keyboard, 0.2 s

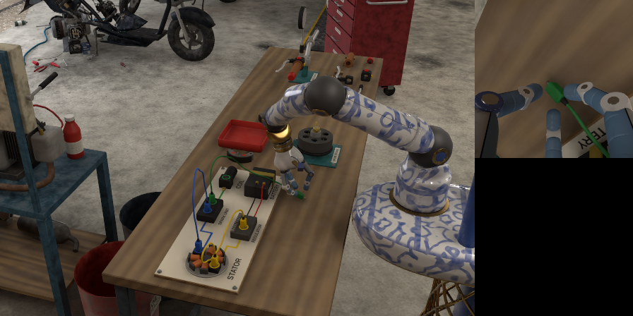R 195 976 1454, 33 94 -5, -93 33 13, 29, tips 0 -23 147, 19 11 146, -19 11 146. Base. Camera 1857, 0 51 86, 100 0 0

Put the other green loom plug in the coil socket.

> d2 f6 s1 z3
